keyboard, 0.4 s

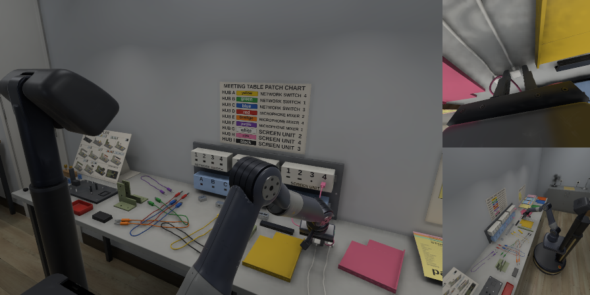R 352 621 823, 24 85 48, -90 0 44, 28. Base. Camera 640, 0 29 96, 100 1 0

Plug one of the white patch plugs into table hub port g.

> d3 f3 w6
